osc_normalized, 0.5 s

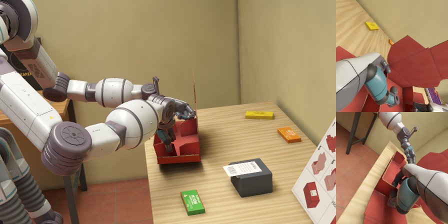R 598 43 52, 17 1 -98, 4 100 2, 0, tips 24 45 133, 29 64 134, 8 55 83. L 649 271 94, 9 -99 -15, -94 -13 31, 32, tips 24 -22 137, 24 -94 138, 9 -54 93. Base. Camera 641 -1610 823, -2 94 -35, 100 -1 -8

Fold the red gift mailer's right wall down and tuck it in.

[0.053, -0.002, -0.053, 0.000, 0.000, 0.000, 1.00, 0.000, 0.000, 0.000, 0.000, 0.000, 0.000, 0.000, 0.004, -0.018, -0.014, 0.002, -0.034, 0.000, -0.205, -0.003, 0.40, 0.000, 0.000, 0.000, 0.000, 0.000, 0.000, 0.000, 0.000, 0.000, 0.000, 0.000, 0.000]
